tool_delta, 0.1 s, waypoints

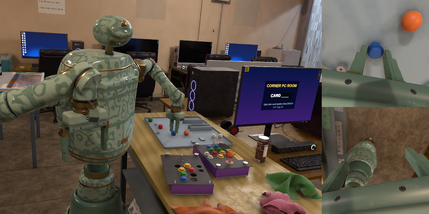R -191 352 731, 1 100 1, -73 1 -68, 110. L 121 585 1580, 0 100 0, 67 0 -74, 32. Base. Camera 1463, 2 27 96, 100 -7 0

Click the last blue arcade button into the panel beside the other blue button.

R500500500 L500500500500500500468 B500500500
